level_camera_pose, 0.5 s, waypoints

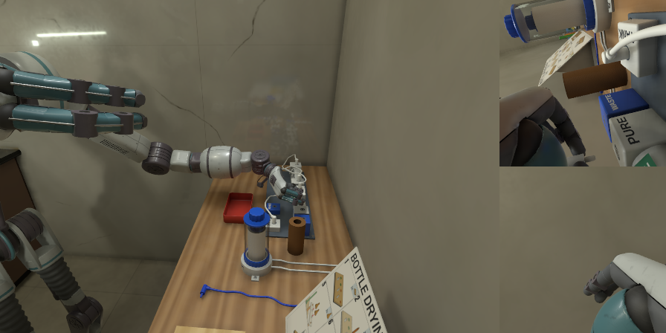R -183 76 347, 63 21 75, 76 -1 -65, 119, tips 21 -14 152, 30 130 154, 6 130 155. L 211 606 950, 91 34 -24, 21 11 97, 0, tips 24 -43 132, 27 -70 135, 9 -55 79. Base. Camera 724, 0 44 90, 100 1 0
R454519337563521575576499435119t500500500i500500500m500500500 L553651487591534476521511597000t500500500i500500500m500500500 B500500500

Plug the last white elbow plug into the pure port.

L553654488590539479520508598001t503481490i504518489
